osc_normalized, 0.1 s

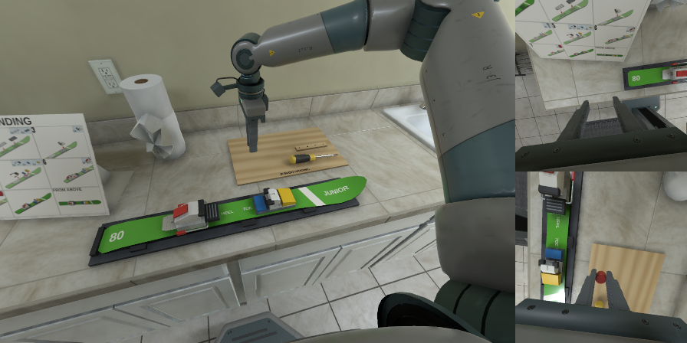R 610 -115 139, 0 0 -100, 100 1 0, 23. L 440 483 282, 0 0 -100, 1 -100 0, 56. Base. Head -14 46. Camera 133 -17 524, 67 -16 -72, -23 -97 0

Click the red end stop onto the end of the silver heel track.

[-0.071, 0.122, 0.015, 0.000, 0.000, 0.000, 1.00, 0.000, 0.000, 0.000, 0.000, 0.000, 0.000, 0.13, 0.000, 0.000, 0.000, 0.000, 0.000]
